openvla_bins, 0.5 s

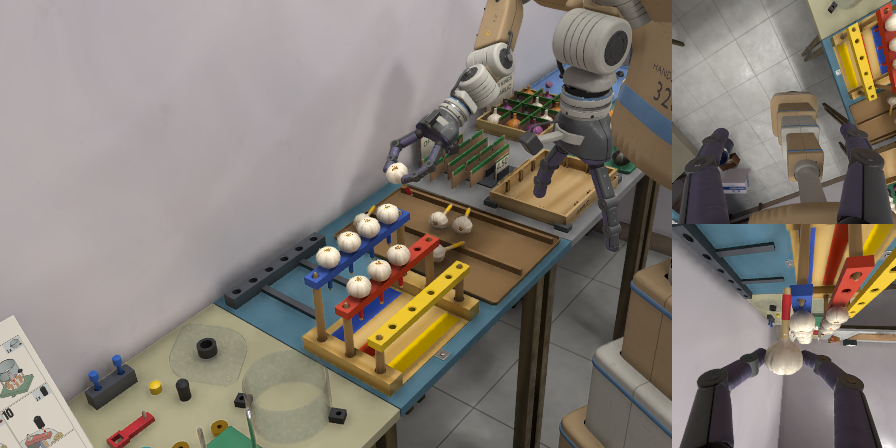R 122 -101 1488, -68 72 -13, 59 44 -68, 34, tips 0 -26 146, 0 24 146. L 315 -14 1014, 8 84 54, -40 -47 79, 126, tips 0 75 146, 0 -74 147. Base. Camera 994, -8 -84 -54

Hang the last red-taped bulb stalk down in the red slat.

149 169 79 72 92 177 39 128 128 128 128 128 128 128 128 128 128 128 128 255 128 128 128 128 128 128 128 128 128
